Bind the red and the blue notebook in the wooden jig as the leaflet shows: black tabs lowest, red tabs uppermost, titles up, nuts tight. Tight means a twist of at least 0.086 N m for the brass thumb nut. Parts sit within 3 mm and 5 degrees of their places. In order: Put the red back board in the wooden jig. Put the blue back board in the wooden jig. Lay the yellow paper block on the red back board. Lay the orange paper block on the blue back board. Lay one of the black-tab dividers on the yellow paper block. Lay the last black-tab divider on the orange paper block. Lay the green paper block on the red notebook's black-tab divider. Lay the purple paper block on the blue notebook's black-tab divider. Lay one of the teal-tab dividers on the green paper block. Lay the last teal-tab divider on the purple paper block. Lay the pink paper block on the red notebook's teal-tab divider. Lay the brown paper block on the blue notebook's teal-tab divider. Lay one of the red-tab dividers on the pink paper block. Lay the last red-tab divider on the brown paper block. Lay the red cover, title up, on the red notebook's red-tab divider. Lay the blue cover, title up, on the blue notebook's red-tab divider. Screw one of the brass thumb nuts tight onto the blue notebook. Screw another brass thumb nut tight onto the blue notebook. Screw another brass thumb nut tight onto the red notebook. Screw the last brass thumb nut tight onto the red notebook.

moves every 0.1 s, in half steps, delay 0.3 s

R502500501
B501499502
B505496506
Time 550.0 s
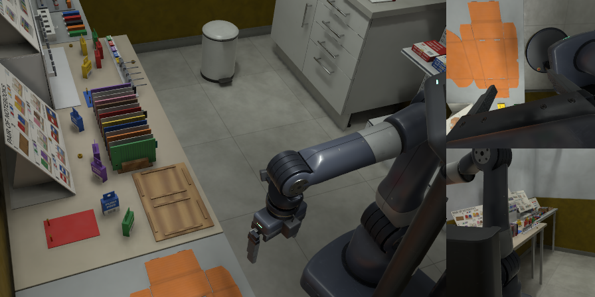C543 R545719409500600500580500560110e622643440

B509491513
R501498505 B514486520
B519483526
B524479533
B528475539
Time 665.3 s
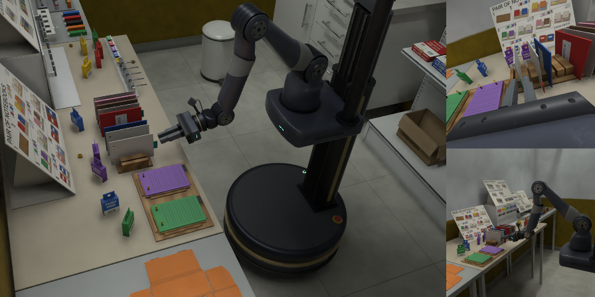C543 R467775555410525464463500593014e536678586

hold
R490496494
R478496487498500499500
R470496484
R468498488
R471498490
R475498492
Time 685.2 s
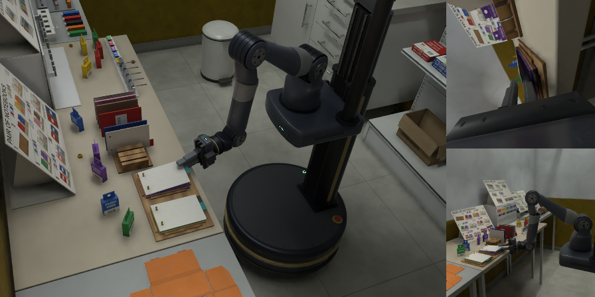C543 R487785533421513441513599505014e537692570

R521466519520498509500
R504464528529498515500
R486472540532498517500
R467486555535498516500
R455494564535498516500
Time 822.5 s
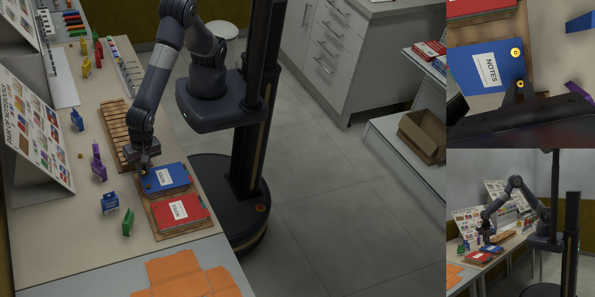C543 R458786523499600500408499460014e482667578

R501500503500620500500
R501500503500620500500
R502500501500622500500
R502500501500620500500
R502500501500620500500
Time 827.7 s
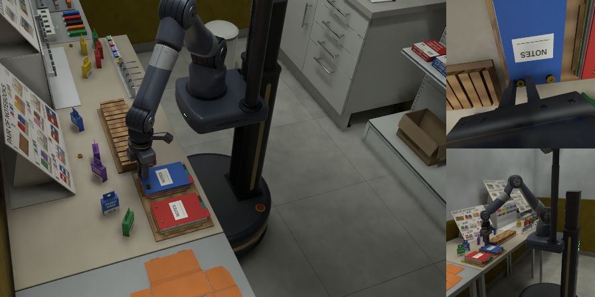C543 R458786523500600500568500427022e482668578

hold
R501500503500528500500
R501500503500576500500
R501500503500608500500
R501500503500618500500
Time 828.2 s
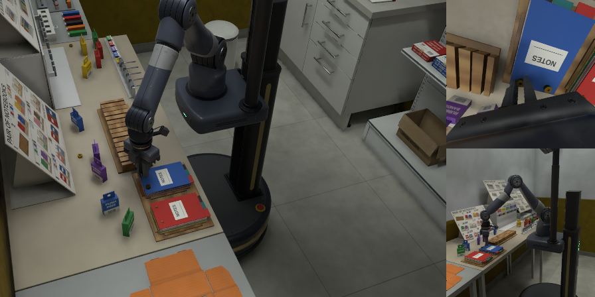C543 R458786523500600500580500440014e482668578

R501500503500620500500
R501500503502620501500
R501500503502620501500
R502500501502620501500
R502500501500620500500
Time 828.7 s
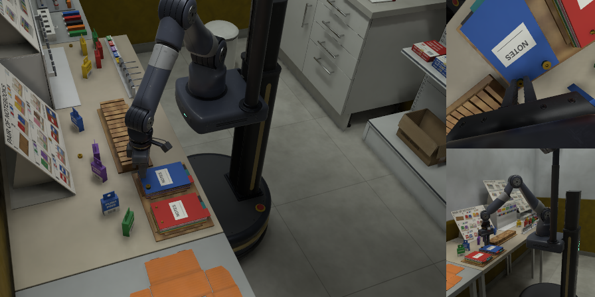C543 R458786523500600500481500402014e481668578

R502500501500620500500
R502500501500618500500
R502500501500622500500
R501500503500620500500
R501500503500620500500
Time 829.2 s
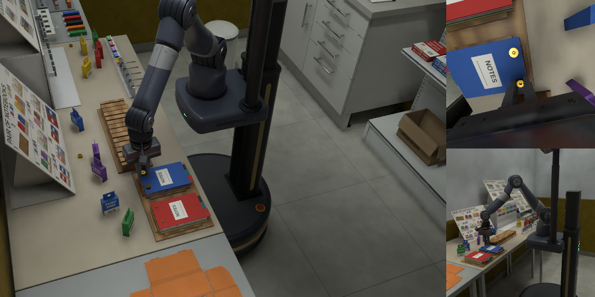C543 R458786523500600500407500464014e482668578

R501500503500620500500
R501500503500622500500
R501500503502620501500
R501500503502620501500
R502500501500620500500
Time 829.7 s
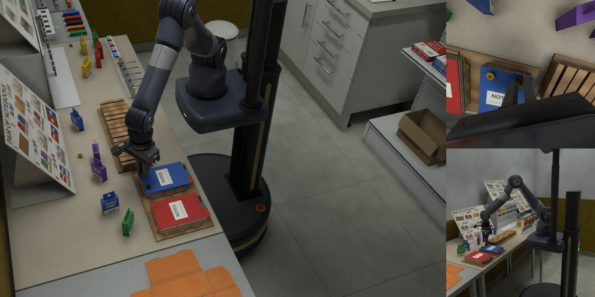C543 R458786523500600500427500568014e481668578

R499500502499622502500
R499500502501620503500
R499500502502622501500
R501500503500622500500
R501500503499620502500
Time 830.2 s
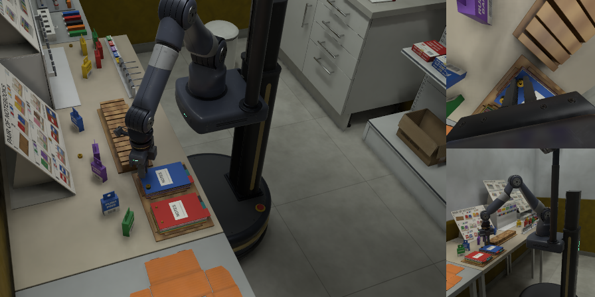C543 R458786523500600500540500592014e482668578

R501500503500618500500
R501500503500620500500
R501500503500594500500
R501500503500546500500
hold
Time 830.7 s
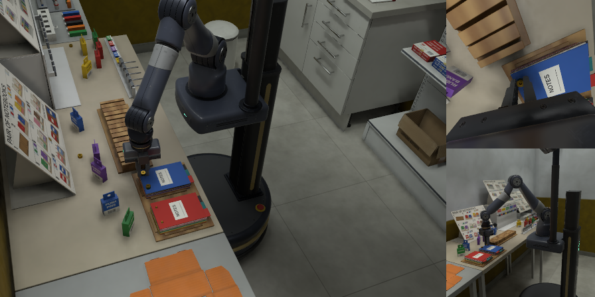C543 R458786523500600500599500514014e481668578

hold
R501500503500500500500
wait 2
R501500503500500500510
R501500503500500500508
hold
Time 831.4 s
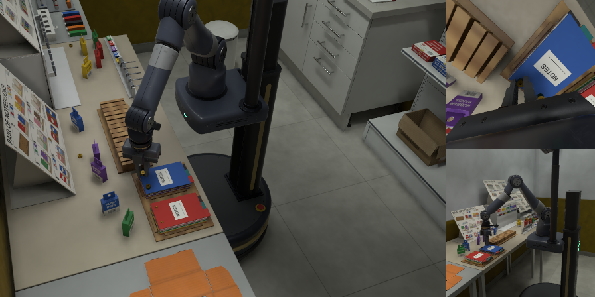C543 R458786523500600499599500483014e481668578

hold
R500500500500474500500
R500500500500426500500
R500498500500392500500
R500498500498380499500
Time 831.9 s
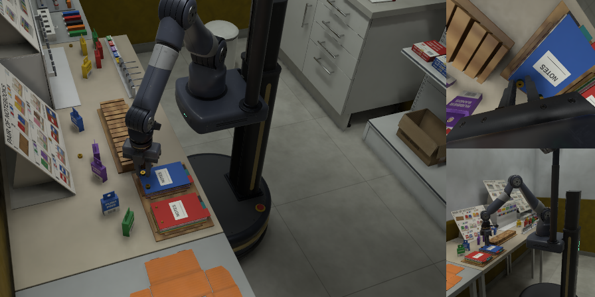C543 R458787523500600500599500485022e481668578

R501500503498380499500
R501498503500380500500
R499498502500378500500
R499500502501378498500
R501500503501378498500
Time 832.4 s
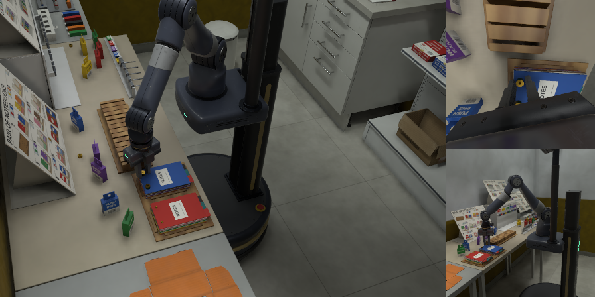C543 R458787523500600500566500575022e482668578

R501498503498380499500
R502498501498382499500
R499498502500380500500
R499500502500380500500
R501500503500380500500
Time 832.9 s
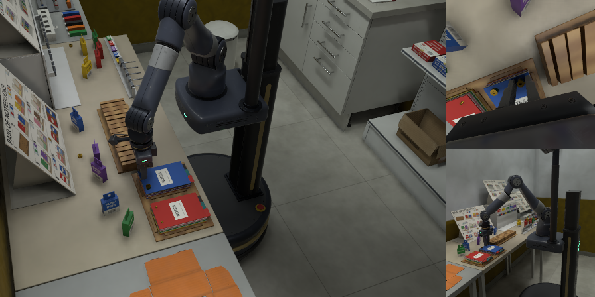C543 R458786523500600500460500592022e481668578

R501498503500380500500
R501498503501378498500
R499498502501380498500
R499500502498382499500
R502500501498380499500
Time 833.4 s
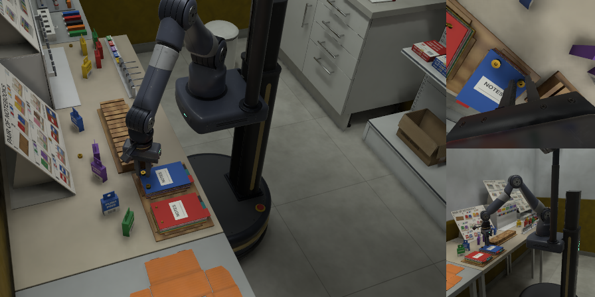C543 R458786523500600500400500492022e482668578

R501498503500380500500
R499498502500378500500
R499498502500382500500
R502500501500382500500
R502500501498380499500
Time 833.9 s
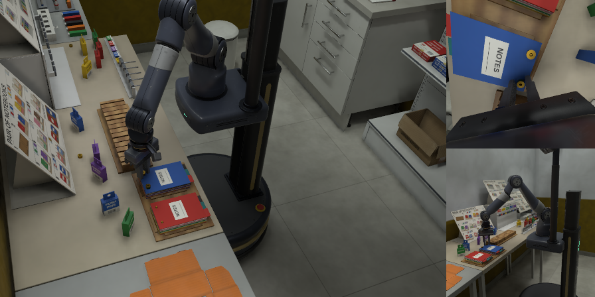C543 R458787523500600500454500411022e482668578

R501498503498380499500
R498498503500380500500
R499498502500406500478
R502500501500452500500
hold
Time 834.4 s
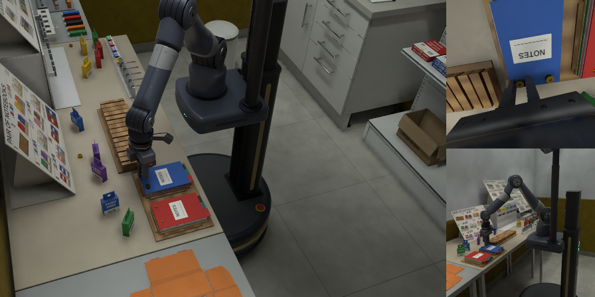C543 R458786523500600500567500426022e482668578

hold
R501500503500528500500
R501500503500576500500
R501500503500608500500
R501500503500620500500
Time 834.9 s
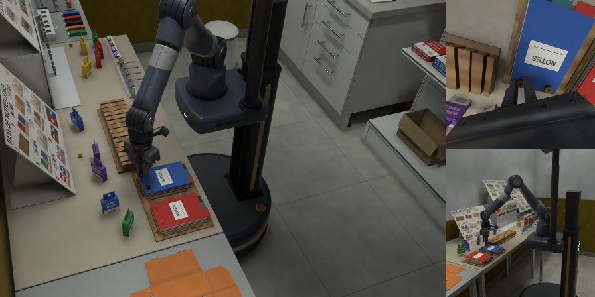C543 R458786523500600500580500440015e482668578

R501500503500620500500
R501500503500618500500
R501500503502620501500
R501500503502620501500
R501500503502622501500
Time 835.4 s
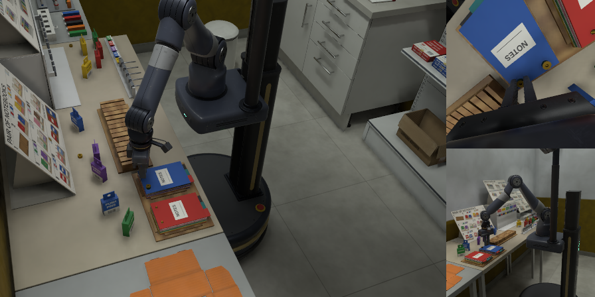C543 R458787523500600500481500402015e481668578

R501500503500620500500
R501500503500620500500
R501500503502620501500
R502500501502620501500
R502500501500620500500
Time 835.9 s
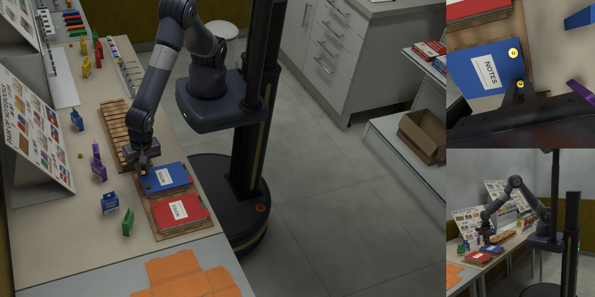C543 R458787523500600500407500464015e481668578

R502500501500622500500
R501500503500622500500
R501500503499620502500
R501500503500622500500
R502500501500620500500
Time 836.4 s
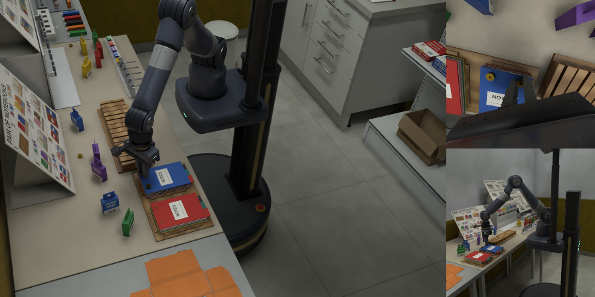C543 R458787523500600500427500569015e481668578

R500500500500620500500
R500500500500622500500
R500500500500622500500
R500500500499618502500
R500500500499622502500
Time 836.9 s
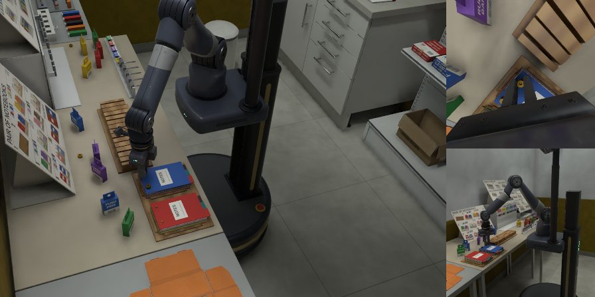C543 R458787523500600500531500595015e481668578

R500500500500622500500
R500500500500624500500
R500500500499594502500
R500500500499546502500
hold
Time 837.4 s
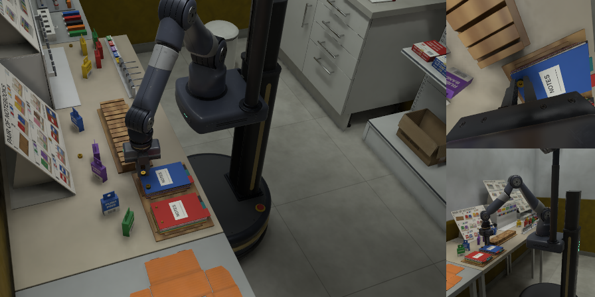C543 R458787523500600500600500503015e481668578

hold
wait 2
R500500500498500499510
R500500500498500499508
hold
R499502502
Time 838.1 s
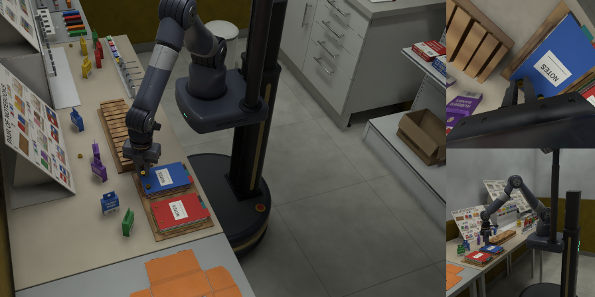C543 R458787523500600500598500483014e481668578

R499502502500472500500
R499502502500424500500
R498502499498392499500
R498502499498378499500
R500502500498378499500
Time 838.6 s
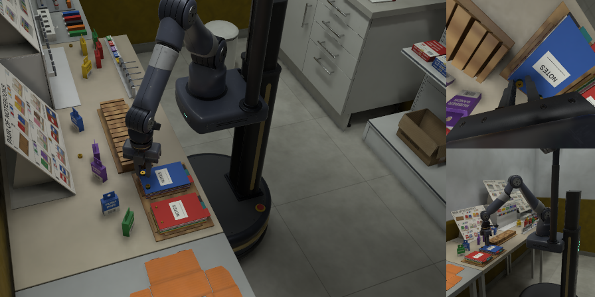C543 R458787523500600501600500496022e481668578

R502502501498378499500
R501500503498378499500
R500500504500380500500
R496502502500380500500
R497502501500380500500
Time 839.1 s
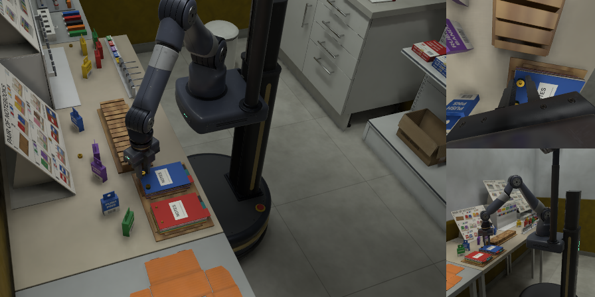C543 R458787523500600500547500588023e482668578

R499500502498380499500
R502502501498378499500
R499502502500378500500
R497502501500378500500
R497500501500380500500
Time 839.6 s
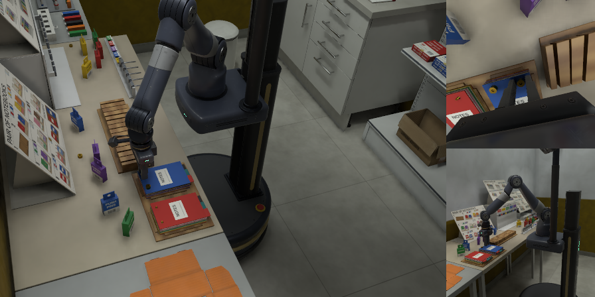C543 R458787523500600500451500587022e482668578

R501500503500380500500
R501502503500378500500
R500502504500378500500
R499502506501380498500
R500502504500380500500
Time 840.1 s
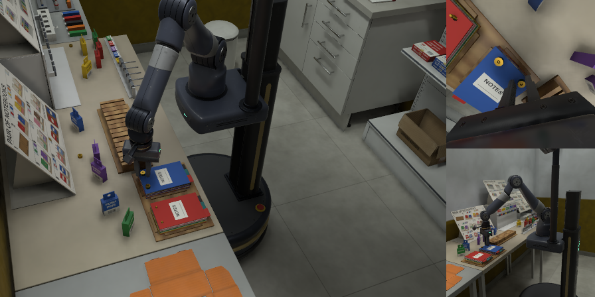C543 R458787522500600500402500482023e482668578

R498500503500380500500
R500502500500380500500
R499502502498380499500
R501500503498380499500
R498502503500378500500
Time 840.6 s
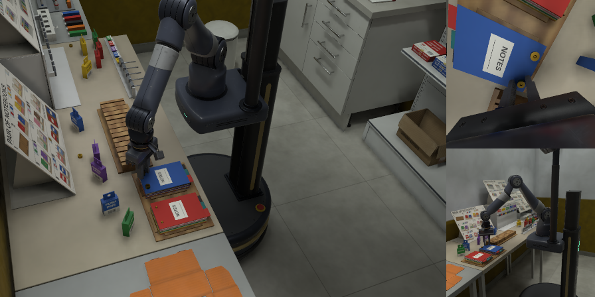C543 R458787523500600500474500403023e482668578

R497502501500380500500
R498502499498406499477
R502500501498454499500
hold
hold
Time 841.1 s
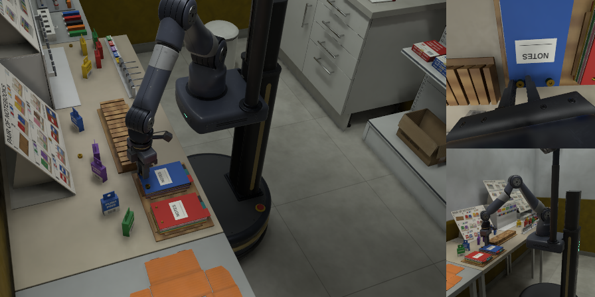C543 R458787523500600500568500426022e481668578

R502502501499528502500
R502502501499576502500
R502502501500610500500
R501502503500622500500
R501502503499620502500
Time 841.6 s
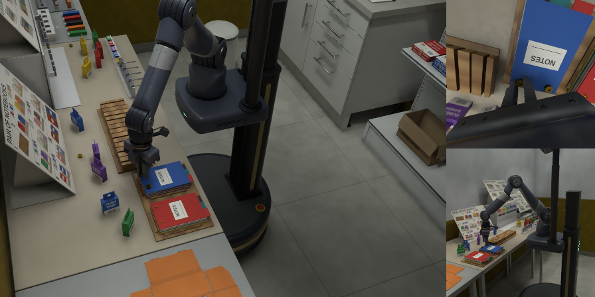C543 R458787523500600500572500431015e482668578

R501502503499622502500
R501502503500624500500
R502502501500624500500
R502502501499624502500
R502502501500624500500
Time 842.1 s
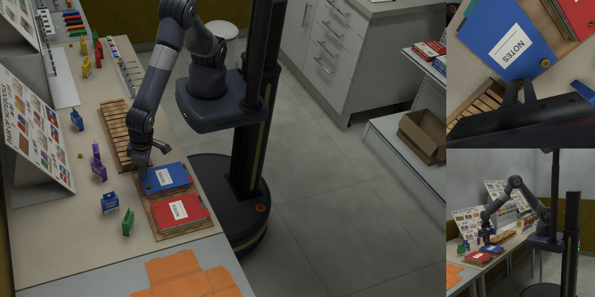C543 R458787523500600500471500404015e481668578

R502502501500624500500
R500502500499624502500
R500502500499622502500
R500502500500624500500
R500502500500624500500
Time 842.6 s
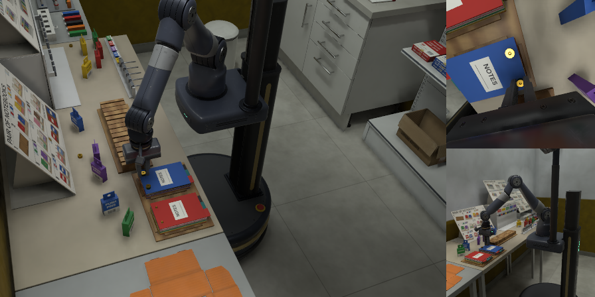C543 R458787523500600500401500485014e481668578

R500502500499624502500
R500502500499626502500
R500502500500622500500
R499502502500622500500
R499502502500624500500
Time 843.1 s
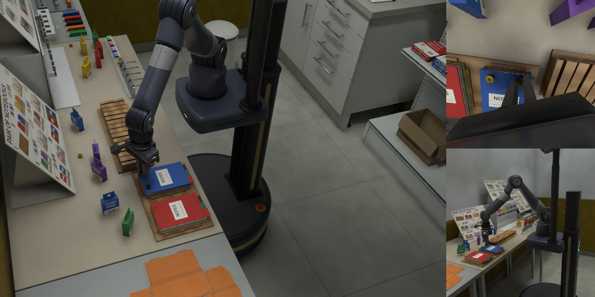C543 R458787523500600500435500576014e482668578

R499502502500626500500
R499502502502628501500
R499502502500626500500
R499502502499622502500
R499502502502626501500
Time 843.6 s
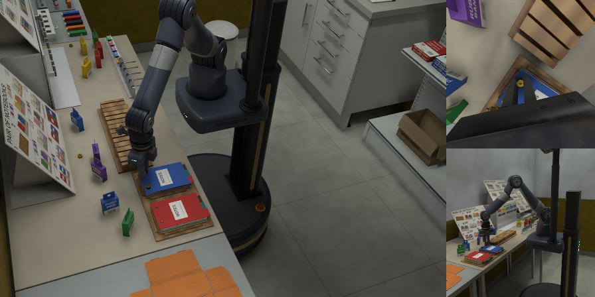C543 R458787523500600500550500587014e481668578

R501504503500624500500
R501504503499598502500
R501504503500550500500
hold
hold
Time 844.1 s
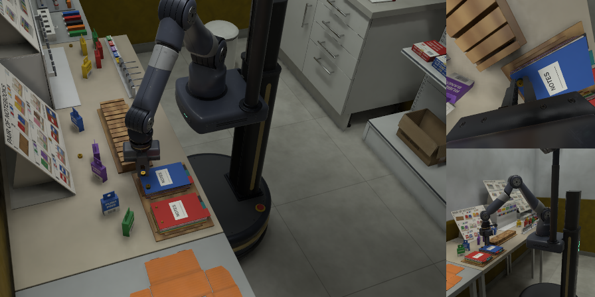C543 R458787523500600500600500504014e481668578

hold
hold
R501504503500502500510
R501504503500502500508
hold
R502504501
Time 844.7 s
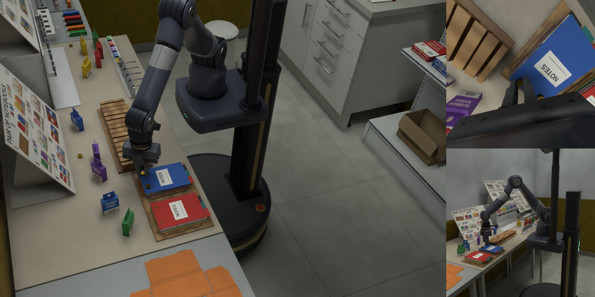C543 R458787523500600500599500483015e481668578

R502504501500476500500
R502504501500428500500
R501504503498392499500
R500504504498382499500
R500504504500380500500
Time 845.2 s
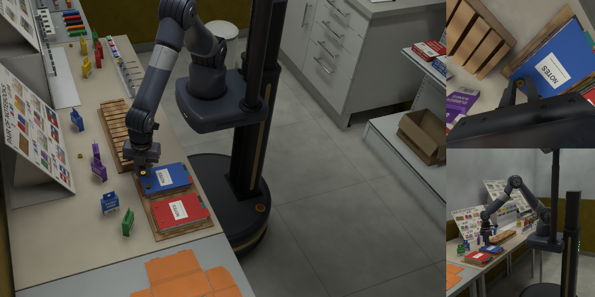C543 R458787522500600500600500507022e482668578

R498504503500380500500
R499504502500380500500
R499504502500378500500
R500504500498380499500
R501504503499378497500
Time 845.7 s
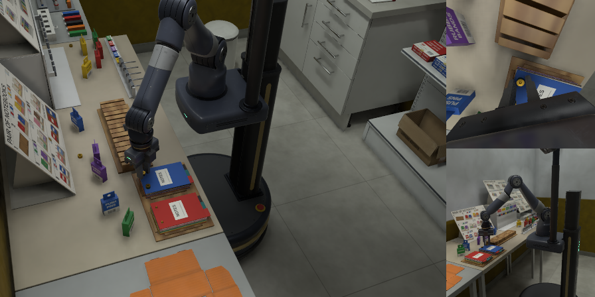C543 R458787523500600500537500593022e481668578

R498504503500380500500
R497504501500378500500
R500504500500378500500
R501504503498378499500
R501504505501378498500
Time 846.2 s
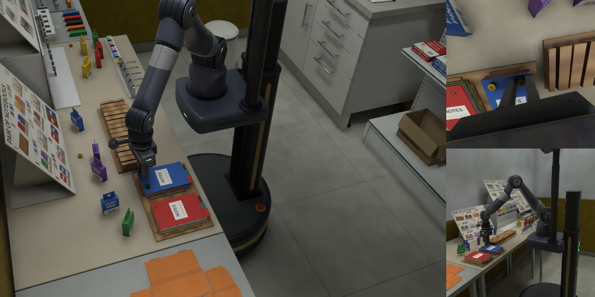C543 R458787523500600500442500581022e481668578

R501504505500380500500
R499504502500380500500
R501504503500378500500
R498504503500378500500
R500504504500378500500
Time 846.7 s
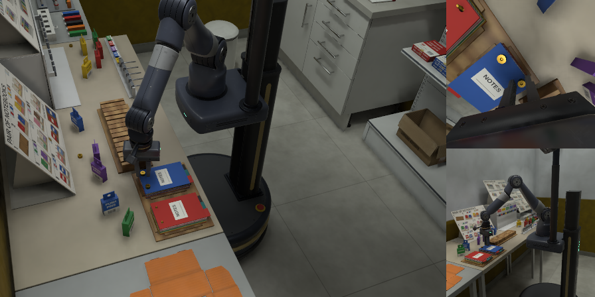C543 R458787523500600500404500472022e482668578

R497504505500378500500
R498504503500380500500
R499504502500378500500
R500504500500378500500
R501504503498380499500
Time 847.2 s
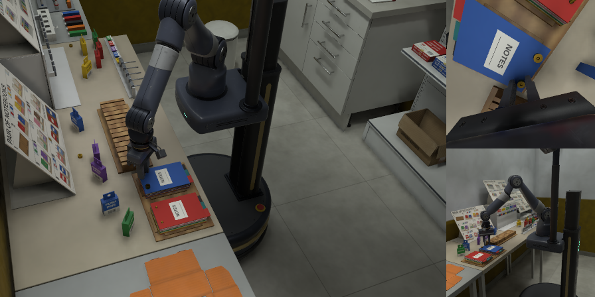C543 R458787523500600500484500401022e481668578

R501504503498380499500
R498504503500406500479
R497504501500454500500
R498504499
hold
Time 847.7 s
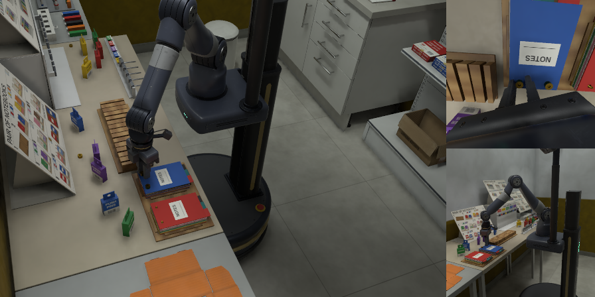C543 R458787523500600500578500437020e482668578

R500504500499526502500
R500504500499574502500
R500504500499610502500
R500504500499624502500
R499504502499624502500
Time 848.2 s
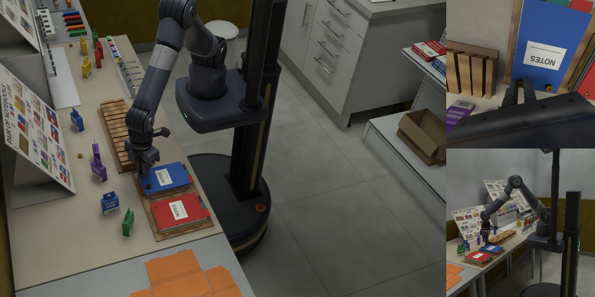C543 R458787523500600500573500431014e481668578

R499504502499624502500
R499504502500624500500
R499504502500622500500
R501504503502622501500
R500504504502624501500
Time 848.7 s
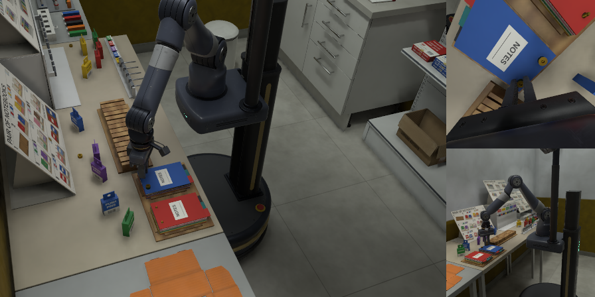C543 R458787523500600500460500408014e481668578

R500504504499624502500
R500504504500624500500
R502504504502622501500
R502504504502624501500
R502504504500626500500
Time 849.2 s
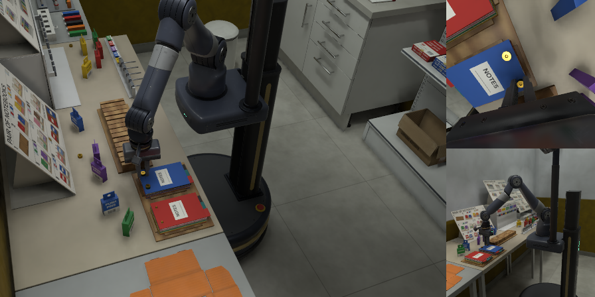C543 R458787523500600500400500496014e481668578

R502504504500624500500
R503504502500624500500
R503504502500622500500
R503504502500626500500
R504504500500626500500
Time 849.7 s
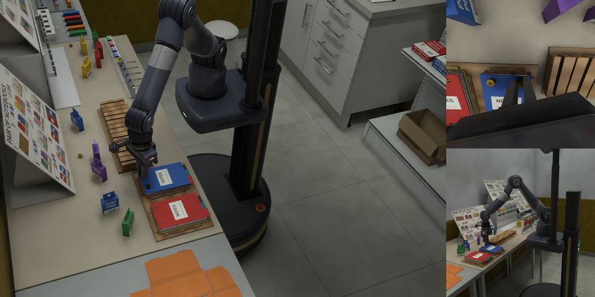C543 R457787523500600500452500588014e481668578

R504504500500624500500
R503504499500626500500
R503504499500624500500
R503504499500622500500
R504504498500624500500
